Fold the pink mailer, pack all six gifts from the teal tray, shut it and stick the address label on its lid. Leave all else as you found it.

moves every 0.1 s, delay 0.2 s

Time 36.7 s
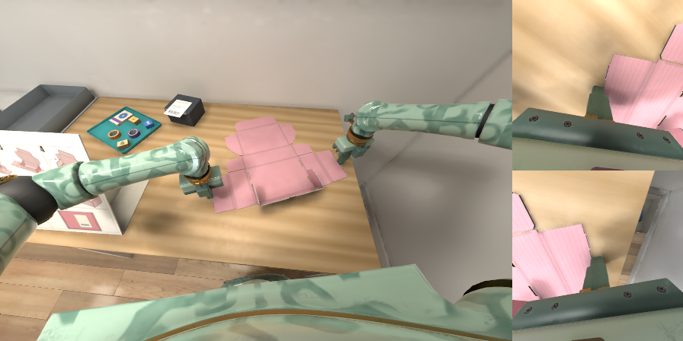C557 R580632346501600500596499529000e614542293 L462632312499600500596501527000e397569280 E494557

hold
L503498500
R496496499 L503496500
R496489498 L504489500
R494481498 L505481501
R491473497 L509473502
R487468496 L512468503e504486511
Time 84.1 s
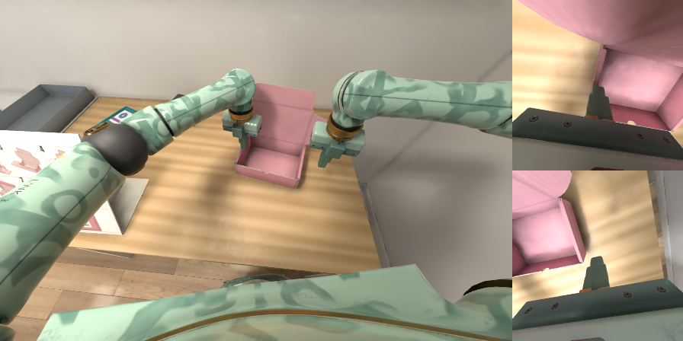C557 R547601321500600500596500472000e614539294 L490614351500600500595500470000e439557299 E494557

L500509499
L500510499
L500511499
hold
hold
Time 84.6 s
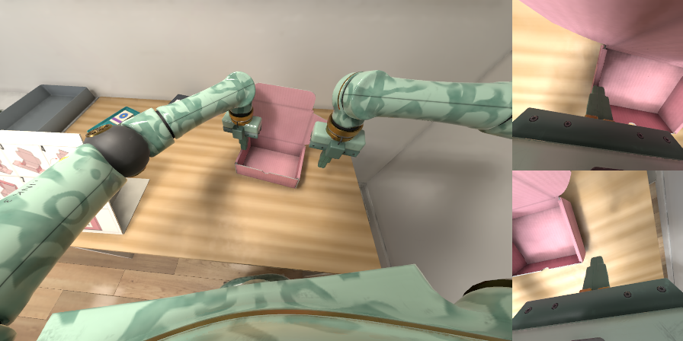C557 R547601322500600500596500472000e614539294 L490615351500600501595500470000e439558299 E494557

hold
L499503500
L498497500
L497493500
L496492500
hold
L499498500
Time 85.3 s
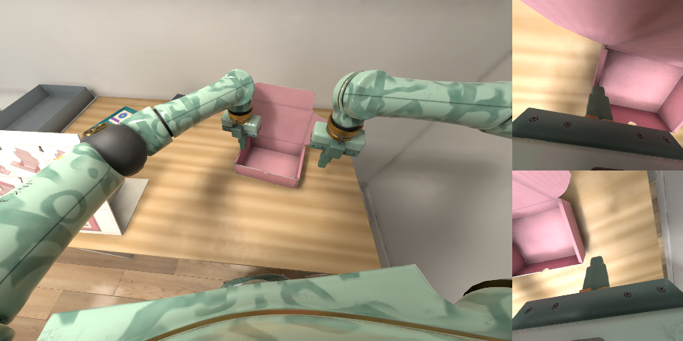C557 R547601321500600500596500472000e614539294 L490614351500600500595500470000e438557299 E494557

R500500500
hold
L500502500500500500532
L500512500
L500524499
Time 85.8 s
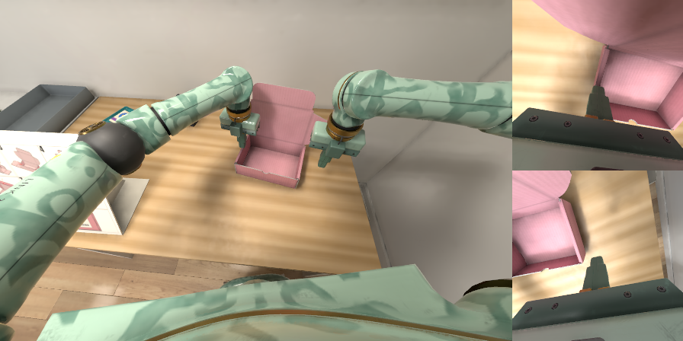C557 R547601322500600500596500472000e614539294 L489613351500600500595500470003e438557299 E494557

L499530499
L499528500
L499518500
hold
hold
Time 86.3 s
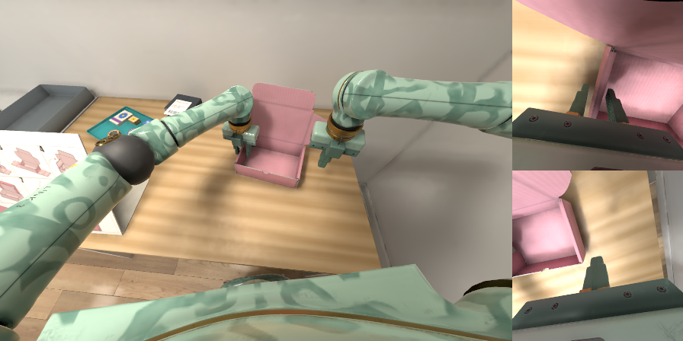C557 R547601321500600500596500472000e614539294 L489625351500600499595500470032e440562297 E494557

hold
L500499500500500500477
hold
hold
hold
hold
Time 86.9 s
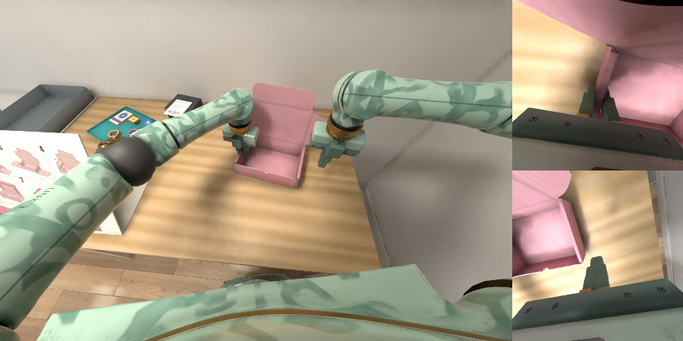C557 R547601322500600500596500472000e614539294 L489626351500600500595500470014e441563297 E494557

hold
L500501499
L500503499
L500505499
L500507499
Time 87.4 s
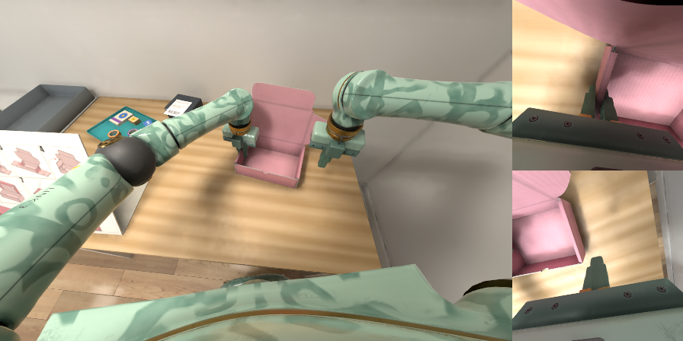C557 R547601322500600500596500472000e614539294 L488626351500600500595500470009e441563297 E494557

L500508499
hold
hold
L499504499
hold
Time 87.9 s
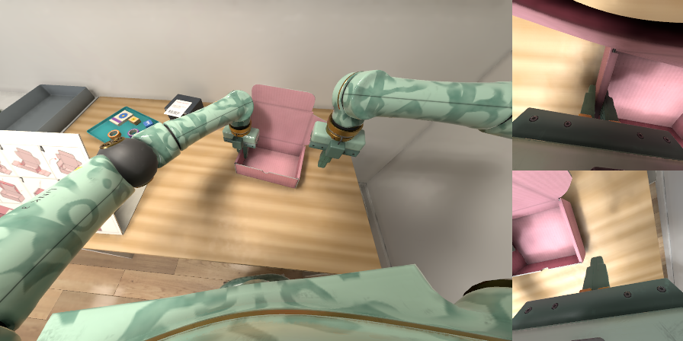C557 R547601322500600500596500472000e614539294 L489627352500600500595500470009e441564297 E494557

hold
L499502499500500500514
L499499499
L499486499
L500470500
L500463500
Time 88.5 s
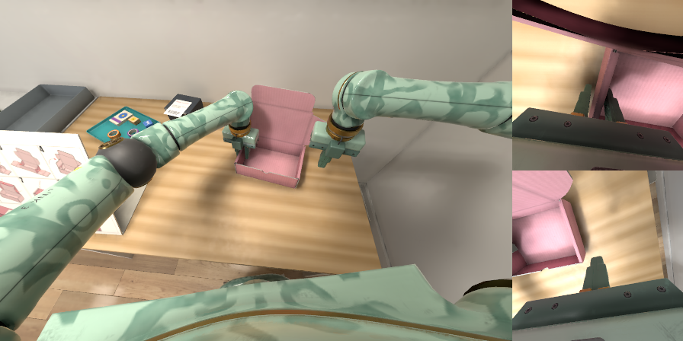C557 R547601321500600500596500472000e614539294 L488627351500600500595500470023e441564297 E494557

L500465499
L500478499
L500491500
hold
hold
